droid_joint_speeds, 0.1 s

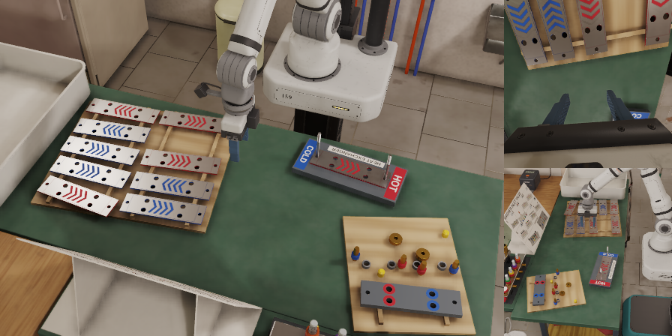R joints 8 18 116 1 46 78, 511 -64 140, 1 1 -100, -100 -4 -1, 63. Torso joints 536. Base. Camera 1456 285 1156, -64 -22 -74, -32 95 0

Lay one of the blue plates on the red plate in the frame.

[0.49, 0.58, -0.42, 0.07, -0.23, -0.63, 0.43, 0.000, 0.000, 0.000, 0.00]
